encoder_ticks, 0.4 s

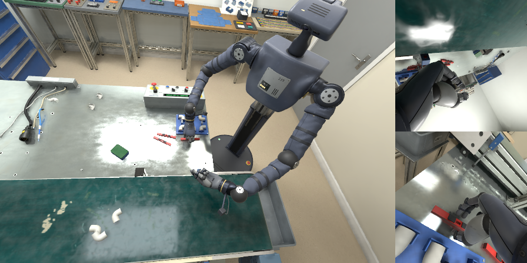R joints -5 41 -25 98 55 -43 -34, 402 -234 20, 0 0 -100, 67 74 0, 32, tips 15 23 124, 24 70 125, 6 70 125, -10 40 66, -21 39 59. L joints 40 13 -31 57 101 -62 102, 648 -6 266, 22 -91 35, -1 36 93, 0, tips 15 -36 125, 16 -58 126, 7 -44 74, -10 -40 66, -21 -40 59. Torso joints 825. Base. Camera 899 121 1011, -48 -30 -83, -67 73 13
1995,2515,1767,3166,2677,1556,1667,32,15,23,124,24,70,125,6,70,125,-10,40,66,-21,39,59,2503,2196,1692,2695,3194,1337,3205,0,15,-36,125,16,-58,126,7,-44,74,-10,-40,66,-21,-40,59,825,0,0,2048

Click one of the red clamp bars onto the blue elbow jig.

1998,2510,1762,3152,2680,1564,1657,22,15,27,124,24,64,125,6,66,125,-10,40,65,-21,39,60,2504,2196,1693,2694,3194,1337,3205,0,15,-36,125,16,-58,126,7,-44,74,-10,-40,66,-21,-40,59,825,0,0,2048
